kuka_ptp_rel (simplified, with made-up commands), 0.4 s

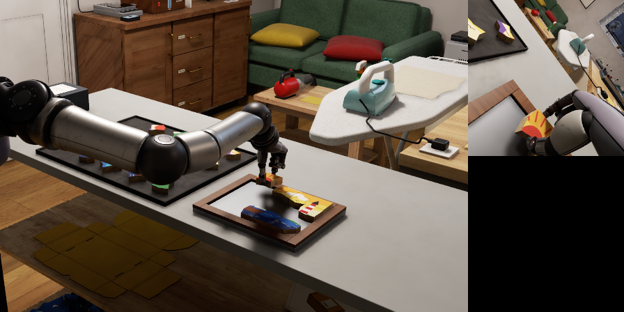R joints 129 105 53 87 -101 -54 3, 416 -553 893, 0 0 -100, 96 -29 0, 21, tips 13 15 104, 12 60 106, 5 38 53, -8 36 47. Torso joints 742. Base. Camera -913 -849 1522, 88 26 -39, 29 -96 3

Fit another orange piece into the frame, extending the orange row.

PTP_REL {A1 -0.23, A2 0.38, A3 -0.79, A4 -0.10, A5 0.13, A6 1.37, A7 0.35}
GRIP(5.6)
